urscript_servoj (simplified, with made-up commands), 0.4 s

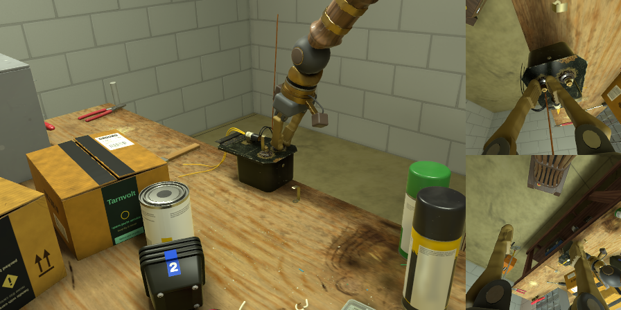R joints 130 10 80 97 128 84 -99, 363 21 379, 0 0 -100, 0 100 0, 100. L joints 119 33 22 93 -64 -22 12, 560 291 99, 32 -14 -94, 41 91 0, 10. Torso joints 457. Camera 322 1119 468, 36 -83 -42, -93 -37 -6
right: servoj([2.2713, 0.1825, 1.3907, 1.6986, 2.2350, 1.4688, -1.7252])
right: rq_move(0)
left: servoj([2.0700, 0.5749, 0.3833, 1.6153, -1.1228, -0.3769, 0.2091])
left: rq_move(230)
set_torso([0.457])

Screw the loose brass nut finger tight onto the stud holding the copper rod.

left: servoj([2.0668, 0.5803, 0.3893, 1.6111, -1.1183, -0.3831, 0.2002])
left: rq_move(192)
